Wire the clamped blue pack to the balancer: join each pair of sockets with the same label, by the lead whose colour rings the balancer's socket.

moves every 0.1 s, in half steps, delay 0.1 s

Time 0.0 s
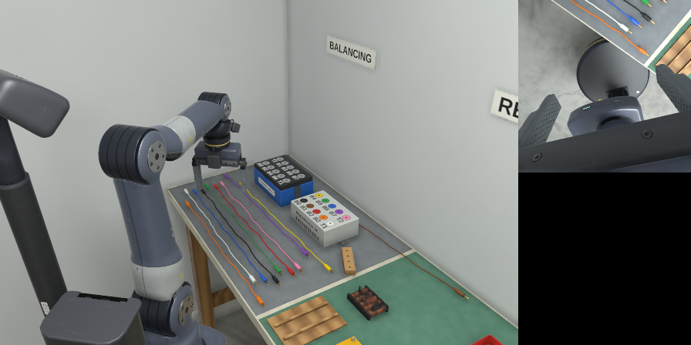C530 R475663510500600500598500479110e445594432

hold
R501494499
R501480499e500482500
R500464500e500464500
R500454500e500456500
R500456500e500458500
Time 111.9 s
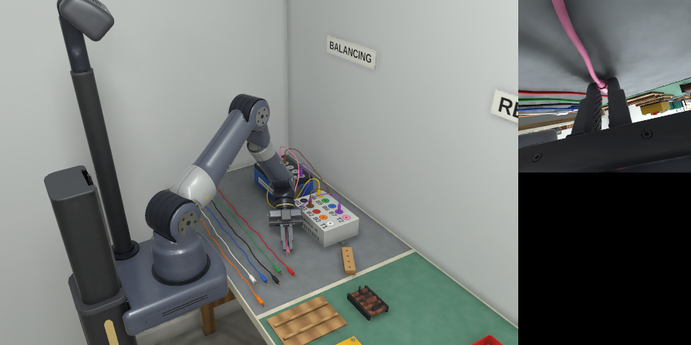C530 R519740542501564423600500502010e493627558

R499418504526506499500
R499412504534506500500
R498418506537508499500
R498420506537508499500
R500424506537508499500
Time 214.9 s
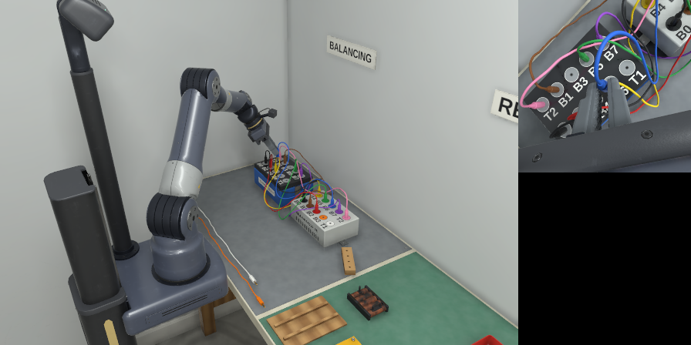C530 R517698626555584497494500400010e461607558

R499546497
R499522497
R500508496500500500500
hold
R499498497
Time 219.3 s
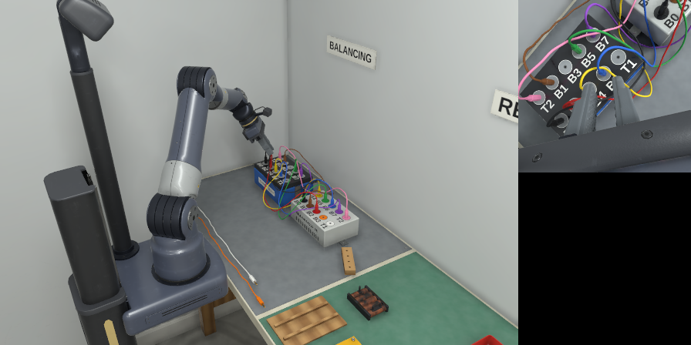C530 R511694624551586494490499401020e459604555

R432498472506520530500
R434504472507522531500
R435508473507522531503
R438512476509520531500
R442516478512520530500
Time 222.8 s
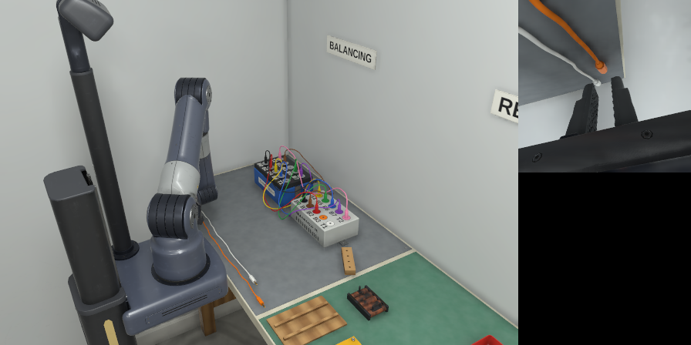C530 R431735613462558572412500453018e454616568

R492528516
R496524505
R500520500
R501512498
R501508498500500500500
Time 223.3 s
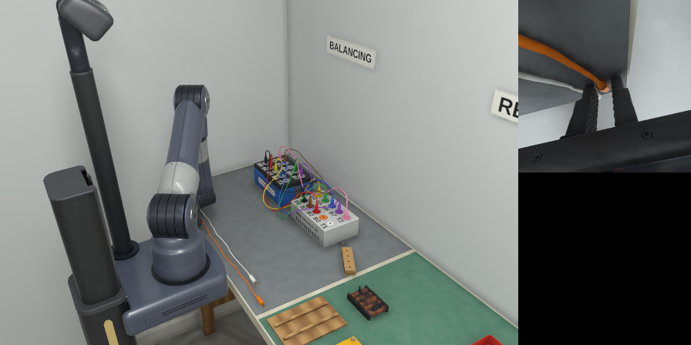C530 R429741617461557572412500453018e451624574

hold
hold
R501504498498500499482
R501502498
hold
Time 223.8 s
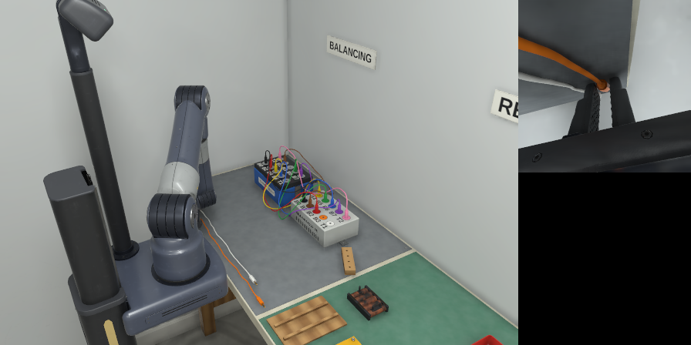C530 R429741617461556573412500453011e451624574

hold
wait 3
R499482497
R501458498498498499500
R504428500496486499500
R513412501494474498500
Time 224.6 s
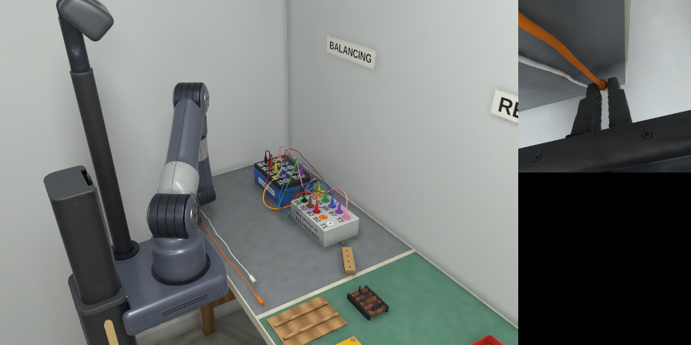C530 R429737617461557572412500452010e451620571

R528414504493468495500
R544424508492466493500
R557432513491464490500
R563442514489464489500
R568448513486466486500
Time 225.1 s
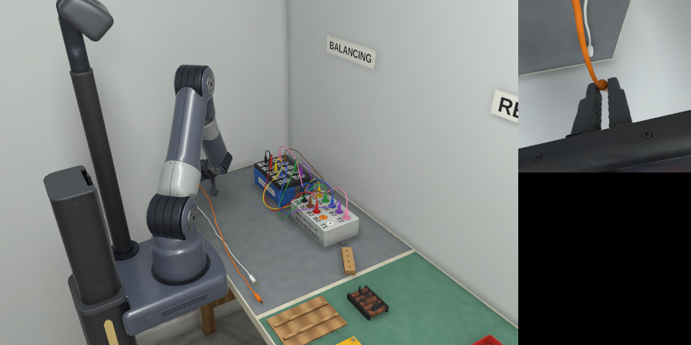C530 R438716619446564555429500430010e458603553

R568452511488468482500
R567454511486470480500
R564456512485470477500
R566458512487472473500
R568460511487476472500
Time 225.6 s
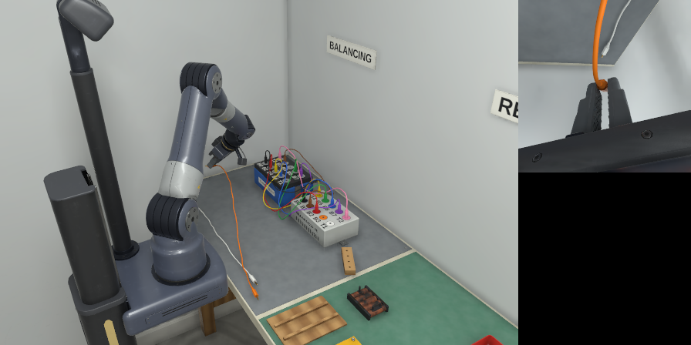C530 R454705623445577532450500414010e463601549

R568464511487478472500
R568470513490478470500
R571474516491480469500
R569478516491482467500
R569482516492484465500
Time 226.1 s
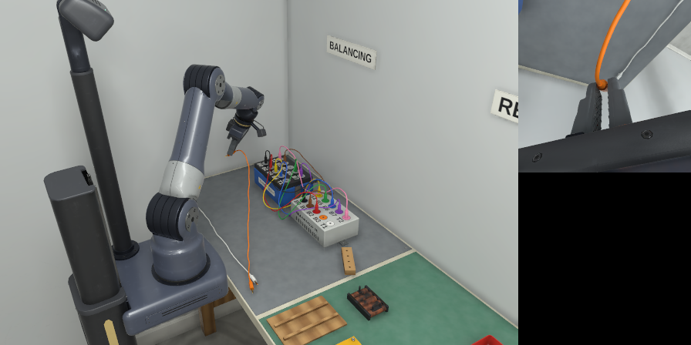C530 R475694628465593510471500404010e465603552

R571486516492486465500
R573492517492488465500
R573494517495488464500
R573494517495488462500
R571494516495490462500
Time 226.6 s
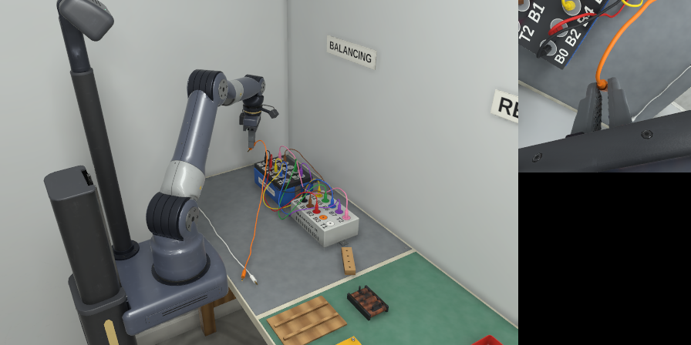C530 R495691633496600500484500401010e466608558

R573496517495492462500
R572496519497492463500
R572500519498494461500
R572506519498494461500
R564520516498496461500
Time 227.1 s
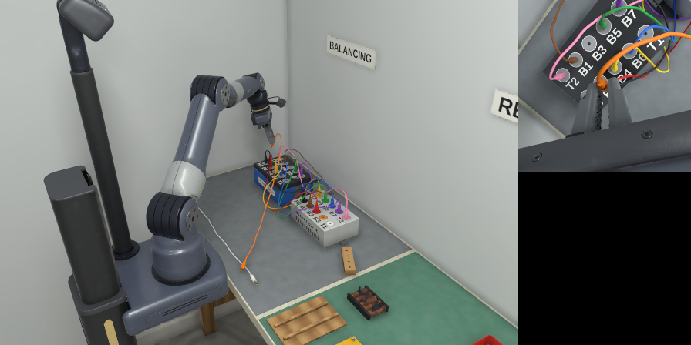C530 R512690638528596497492500400010e467614563

R555536513499496463500
R538554508500498472500
R518564503499498485500
R505560498
R500548496
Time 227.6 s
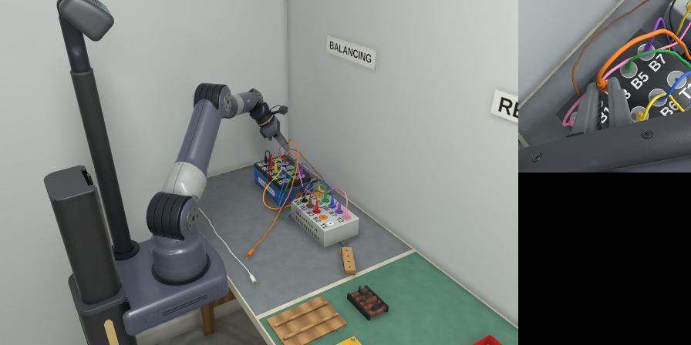C530 R527702642556583497495500400010e467623570

R499524497
R499508497
hold
hold
hold
